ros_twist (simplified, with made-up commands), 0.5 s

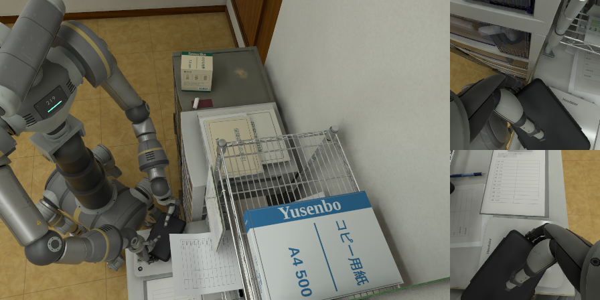R 472 -59 779, 18 70 -69, 32 -71 -63, 81, tips 13 -11 103, 18 89 104, 4 91 105, -11 90 102, -24 88 86. L 446 65 779, 36 -63 -69, 1 -74 68, 81, tips 13 11 103, 17 -89 104, 3 -91 105, -10 -90 102, -24 -88 86. Camera 761 -248 2171, -20 45 -87, 83 55 10

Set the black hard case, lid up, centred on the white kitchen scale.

right_twist: {linear: {x: 0.008, y: -0.001, z: 0.025}, angular: {x: 0.00, y: 0.00, z: 0.00}}
right_gripper: {position: 0.081}
right_thumb: {thumb_x: 0.000, thumb_y: 0.000, thumb_z: 0.000}
right_index: {index_x: 0.000, index_y: 0.000, index_z: 0.000}
right_middle: {middle_x: -0.002, middle_y: -0.002, middle_z: 0.000}
right_ring: {ring_x: 0.000, ring_y: 0.000, ring_z: 0.000}
right_little: {little_x: 0.000, little_y: 0.000, little_z: 0.000}
left_twist: {linear: {x: 0.010, y: -0.015, z: 0.025}, angular: {x: 0.00, y: 0.00, z: 0.00}}
left_gripper: {position: 0.081}
left_thumb: {thumb_x: 0.000, thumb_y: 0.000, thumb_z: 0.000}
left_index: {index_x: 0.002, index_y: -0.001, index_z: 0.001}
left_middle: {middle_x: 0.002, middle_y: 0.004, middle_z: 0.002}
left_ring: {ring_x: 0.000, ring_y: 0.000, ring_z: 0.000}
left_little: {little_x: 0.000, little_y: 0.000, little_z: 0.000}
